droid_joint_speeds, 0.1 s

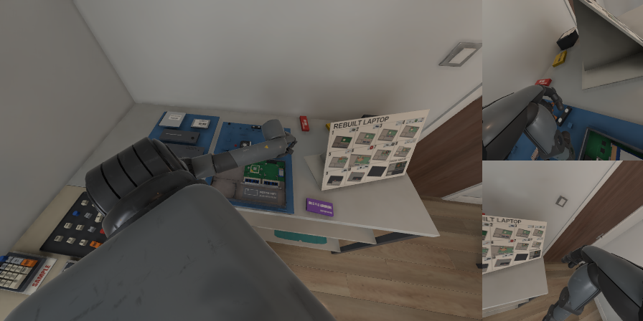R joints 59 74 -26 98 -108 88 -149, 581 -242 430, 0 0 -100, 100 0 0, 96, tips 17 -13 122, 29 106 123, 6 107 125, -18 107 121. L joints 7 35 -22 104 16 -62 32, 576 271 57, 2 0 -100, -100 -1 -2, 25, tips 17 -18 108, 26 -75 109, 6 -43 75, -13 -40 67. Torso joints 737. Base. Head 48 55. Camera 98 53 661, 39 43 -82, 74 -68 0

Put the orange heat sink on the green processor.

[-0.02, 0.02, 0.02, 0.02, 0.01, -0.01, 0.00, 0.00, 0.000, 0.000, 0.000, 0.000, 0.000, 0.000, 0.000, 0.000, 0.000, 0.000, 0.000, 0.000, 0.46, 0.46, -0.09, -0.50, 1.37, 0.41, -1.43, 0.74, 0.000, 0.000, 0.000, 0.000, 0.000, 0.000, 0.000, 0.000, 0.000, 0.000, 0.000, 0.000, 0.000, 0.000, 0.000, 0.00, 0.00, 0.00]
